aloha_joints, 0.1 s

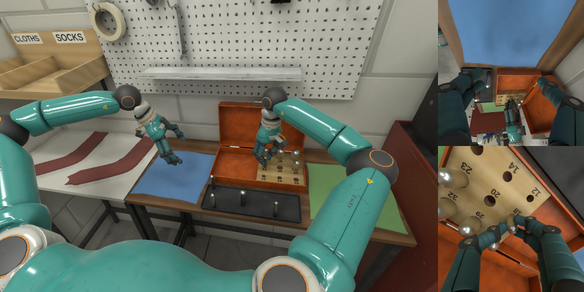R joints 116 66 -64 88 -84 98 99, 585 -202 67, 4 5 -100, -65 76 1, 7, tips 0 -13 145, 12 12 147, -12 10 146. L joints 140 76 -89 107 -65 64 63, 531 92 133, 18 -42 -89, 98 8 16, 90, tips 0 54 146, 12 -53 147, -12 -53 147. Torso joints 319. Base. Camera -34 -179 596, 77 18 -61, 17 -98 -7
[2.436, 1.319, -1.548, 1.876, -1.126, 1.115, 1.096, 0.71, 0.000, 0.054, 0.146, 0.012, -0.053, 0.147, -0.012, -0.053, 0.147, 2.018, 1.151, -1.113, 1.537, -1.465, 1.707, 1.732, 0.06, 0.000, -0.013, 0.145, 0.012, 0.012, 0.147, -0.012, 0.010, 0.146, 0.319, 0.000, 0.000, 0.000]

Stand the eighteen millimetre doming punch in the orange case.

[2.435, 1.319, -1.548, 1.876, -1.126, 1.115, 1.096, 0.71, 0.000, 0.054, 0.146, 0.012, -0.053, 0.146, -0.012, -0.053, 0.146, 2.011, 1.151, -1.114, 1.540, -1.468, 1.701, 1.732, 0.00, 0.000, -0.007, 0.141, 0.012, 0.006, 0.144, -0.012, 0.005, 0.144, 0.319, 0.000, 0.000, 0.000]
